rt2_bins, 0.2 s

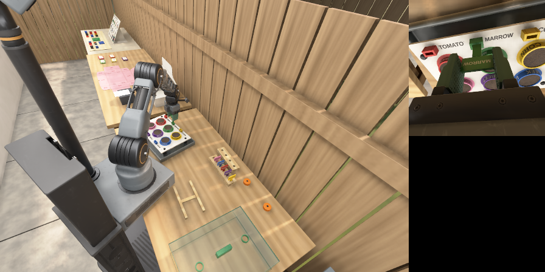R 526 233 925, 0 0 -100, -23 -97 0, 44. Base. Camera -200 -493 1691, 62 40 -67, 59 -80 6

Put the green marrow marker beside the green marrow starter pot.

0 128 128 124 128 128 128 150 128 128 128
